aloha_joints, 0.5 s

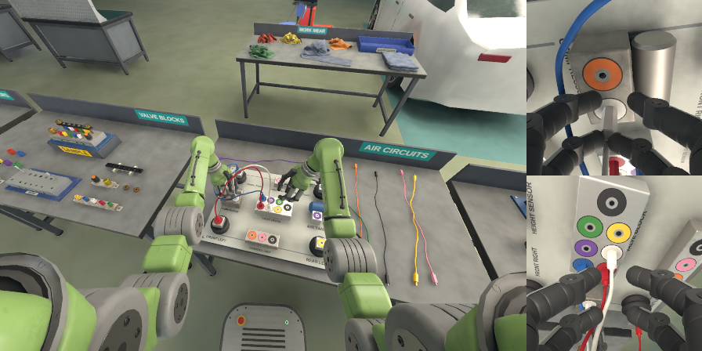R joints -2 0 60 49 82 -138 -121, 531 -66 174, -5 46 -88, -100 -9 0, 19, tips 19 -17 147, 18 18 147, -18 18 147, -18 -18 147. L joints 5 20 45 28 62 -124 -159, 581 161 97, -11 -32 -94, 94 -34 1, 19, tips 18 17 147, 18 -18 147, -18 -15 146, -18 2 143. Torso joints 749. Base. Camera 105 2 810, 63 2 -78, 3 -100 0
[0.082, 0.341, 0.785, 0.487, 1.075, -2.170, -2.775, 0.15, 0.018, 0.017, 0.147, 0.018, -0.018, 0.147, -0.018, -0.015, 0.146, -0.018, 0.002, 0.143, -0.032, -0.007, 1.053, 0.849, 1.433, -2.417, -2.115, 0.15, 0.019, -0.017, 0.147, 0.018, 0.018, 0.147, -0.018, 0.018, 0.147, -0.018, -0.018, 0.147, 0.749, 0.000, 0.000, 0.000]

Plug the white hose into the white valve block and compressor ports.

[0.074, 0.351, 0.714, 0.496, 1.025, -2.106, -2.818, 0.15, 0.018, 0.018, 0.147, 0.018, -0.018, 0.147, -0.018, 0.002, 0.141, -0.018, -0.003, 0.142, -0.033, 0.015, 1.040, 0.834, 1.430, -2.414, -2.118, 0.15, 0.019, -0.017, 0.147, 0.018, 0.018, 0.147, -0.018, 0.018, 0.147, -0.018, -0.017, 0.146, 0.747, 0.000, 0.000, 0.000]
